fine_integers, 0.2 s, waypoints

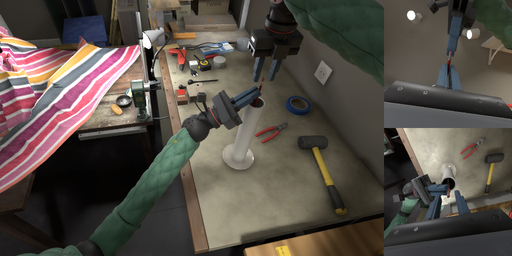R 848 74 400, 0 0 -100, 67 -74 0, 33. L 839 80 345, 61 -56 56, -67 -74 0, 6. Camera 318 -34 761, 55 34 -76, 55 -83 3
84754,7363,39977,29337,11219,-40,3272,83919,8046,34529,11539,-4441,21623,559

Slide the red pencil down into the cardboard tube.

84770,7354,39520,29341,11204,52,3272,83919,8026,34543,11546,-4468,21626,562
